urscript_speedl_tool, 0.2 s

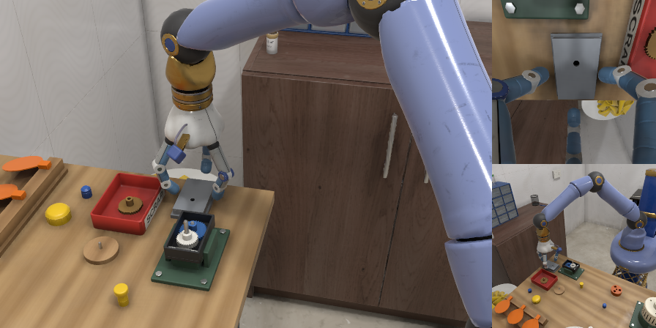R -84 567 719, 0 100 -1, -74 0 67, 65, tips 0 -41 146, 35 20 146, -35 20 146. Camera 600, -1 60 80, 100 1 0

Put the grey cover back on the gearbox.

speedl(in_tool([-0.004, -0.005, 0.021, 0.00, 0.00, 0.00]), a=5)
rq_move(136)
set_thumb([0.000, -0.005, 0.004])
set_index([0.006, -0.001, -0.003])
set_middle([-0.006, -0.001, -0.002])
